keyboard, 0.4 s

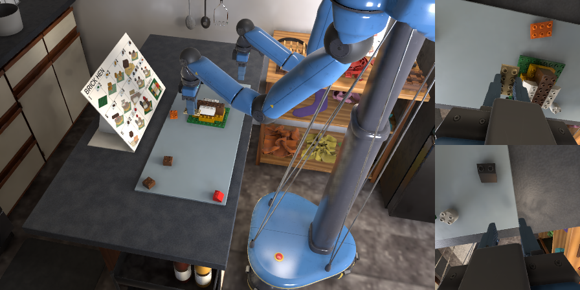R 127 922 1383, 0 100 0, 19 0 98, 41. L -83 891 1092, 0 100 0, 20 0 98, 25. Base. Camera 1910, 1 71 71, 100 -2 0

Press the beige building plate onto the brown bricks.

L> d50 f2 w61 x25
